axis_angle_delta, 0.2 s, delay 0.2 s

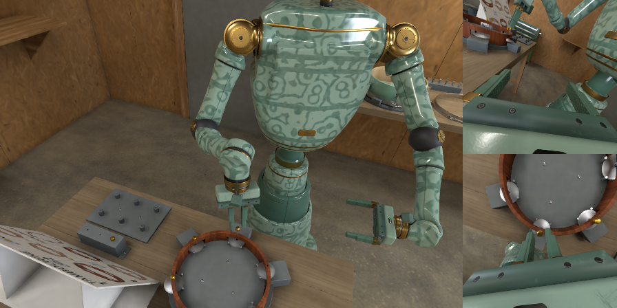R 455 -235 934, 25 5 -97, 19 -98 0, 22. L 383 120 885, -27 -96 -7, -95 26 15, 110. Base. Camera 953 -275 1590, -77 2 -63, -1 100 4

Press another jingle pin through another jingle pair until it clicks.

right position: -0.1 0.0 0.2; rotation: -0.12 0.99 -0.02 2.2
left position: 0.0 0.0 0.0
base: 0.0 0.0 0.0
